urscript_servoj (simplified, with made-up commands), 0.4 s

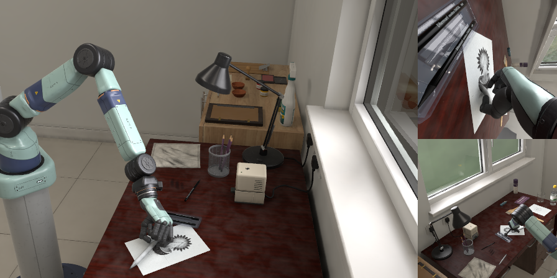R joints -47 56 -33 90 -70 11 66, 655 165 757, 24 -56 -80, 92 40 0, 10, tips 17 29 107, 17 65 108, 6 43 74, -10 40 66, -22 39 60. Camera 1476 -326 1620, -68 57 -47, 63 77 3
servoj([-0.8283, 0.9714, -0.5731, 1.5716, -1.2199, 0.1988, 1.1542])
rq_move(229)
set_thumb([0.017, 0.029, 0.107])
set_index([0.017, 0.065, 0.108])
set_middle([0.006, 0.043, 0.074])
set_ring([-0.010, 0.040, 0.066])
set_little([-0.022, 0.039, 0.060])

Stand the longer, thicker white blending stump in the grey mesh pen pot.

servoj([-0.8346, 0.9798, -0.5831, 1.5715, -1.2231, 0.1913, 1.1676])
rq_move(248)
set_thumb([0.017, 0.033, 0.107])
set_index([0.018, 0.057, 0.108])
